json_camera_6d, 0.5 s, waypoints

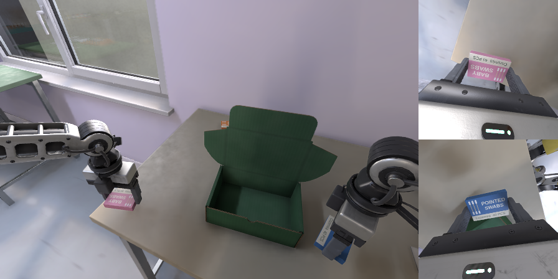R 263 198 404, 0 79 62, -69 45 -57, 81. L -241 159 543, -1 78 63, 99 9 -10, 81. Base. Camera 528, 0 -78 -62
{"right": {"position": [0.263, 0.198, 0.404], "rotation": [0.726, 0.421, -0.543, -0.687, 0.449, -0.571], "gripper": 0.081}, "left": {"position": [-0.241, 0.159, 0.543], "rotation": [0.131, -0.622, 0.772, 0.991, 0.087, -0.099], "gripper": 0.081}, "base": [0.000, 0.000, 0.000]}

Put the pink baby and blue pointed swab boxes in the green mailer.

{"right": {"position": [0.191, 0.135, 0.499], "rotation": [0.955, 0.185, -0.231, -0.296, 0.592, -0.750], "gripper": 0.080}, "left": {"position": [-0.241, 0.159, 0.543], "rotation": [0.132, -0.623, 0.771, 0.991, 0.087, -0.099], "gripper": 0.080}, "base": [0.000, 0.000, 0.000]}
